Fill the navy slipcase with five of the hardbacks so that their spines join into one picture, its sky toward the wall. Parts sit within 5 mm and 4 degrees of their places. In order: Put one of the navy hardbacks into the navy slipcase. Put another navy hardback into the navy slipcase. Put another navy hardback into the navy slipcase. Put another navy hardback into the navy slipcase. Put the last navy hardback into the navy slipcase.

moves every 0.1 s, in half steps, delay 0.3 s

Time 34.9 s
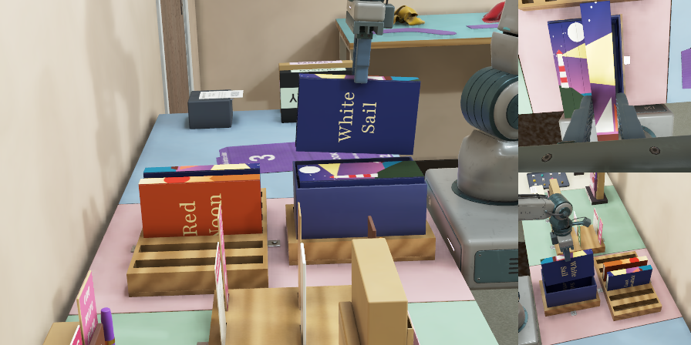C520 R543580573493600500500500600025e633504598

R503520497
R503526497
R506524497
R506522497
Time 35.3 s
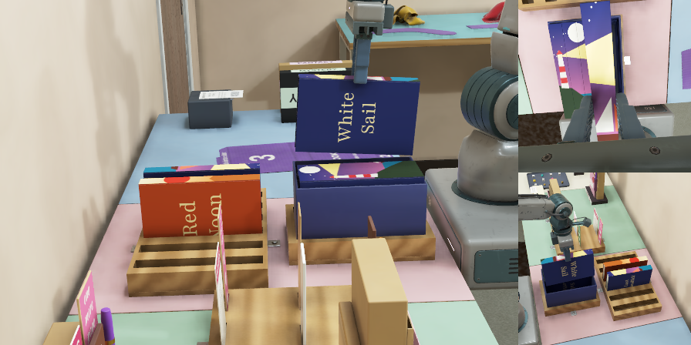C520 R542581572492600500500500600025e633504598

R509522498
R503532497499500496500
R494548497500500492500
R490570498501500489500
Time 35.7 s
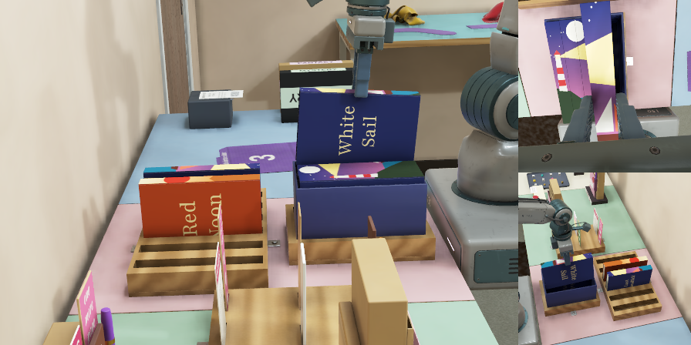C520 R543586572492600500500500600025e632504597

R490584498499500490500
R496584498499500493500
R501574499
R503552497
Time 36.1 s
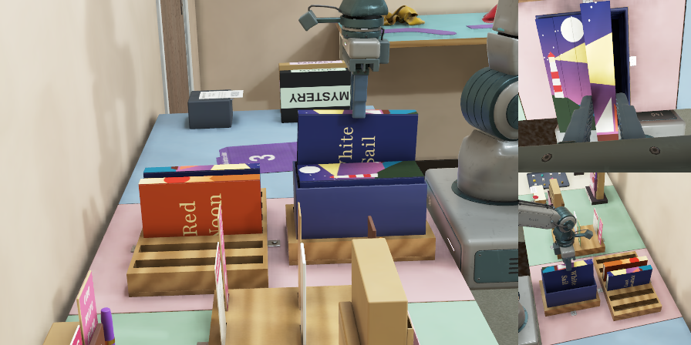C520 R542597571497600500500500600025e624502595

R503528497
R504512499
hold
hold
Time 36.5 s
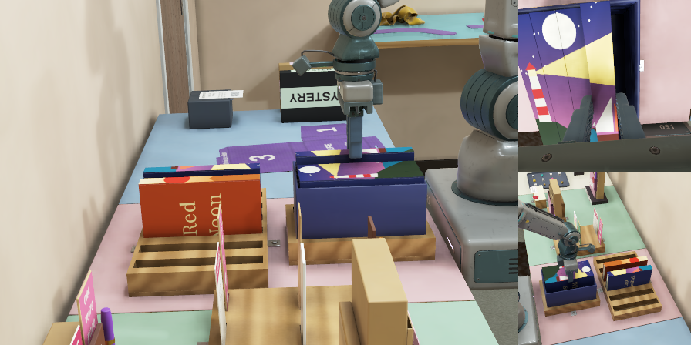C520 R541612571501600499500501600025e612501591

R503500500499500501520
hold
R501500499500500500500
hold
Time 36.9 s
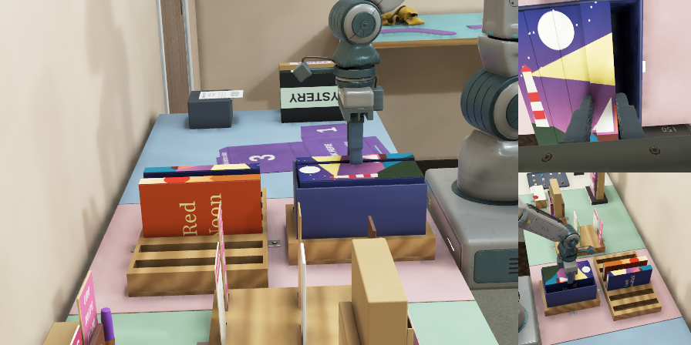C520 R541614571500600499500501600025e611501590

R503502500
hold
hold
hold
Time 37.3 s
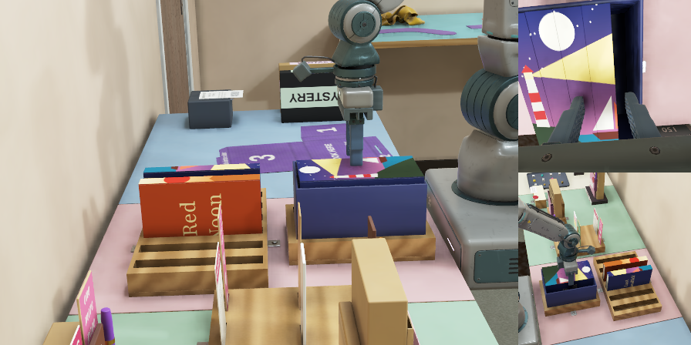C520 R541614571500600499500501600045e611501590

R494480500500488500500
R483460499500470500500
R465448500500440500500
R449452501500412500500
R439464502500398500500
